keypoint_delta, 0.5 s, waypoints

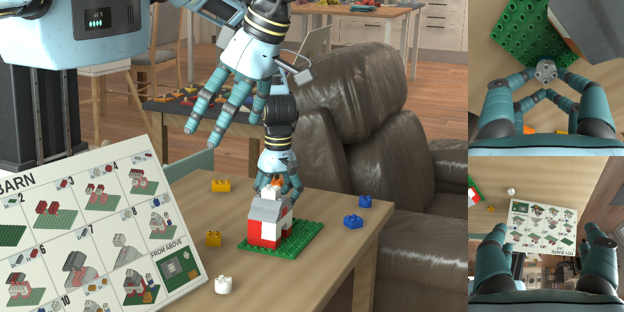R -10 246 939, -35 92 17, -43 0 -90, 112, tips 19 -66 131, 19 66 131, -19 66 131, -19 -66 131. L 104 582 1479, 1 100 0, -94 1 -34, 25, tips 18 20 129, 19 -20 130, -19 -5 126, -19 5 126. Base. Camera 626, 0 30 95, 100 -1 0

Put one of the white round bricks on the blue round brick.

R500499500m500500500r500500500 L501501499491499500505500504t500505500i500495500m500496501r500504500 B500500500
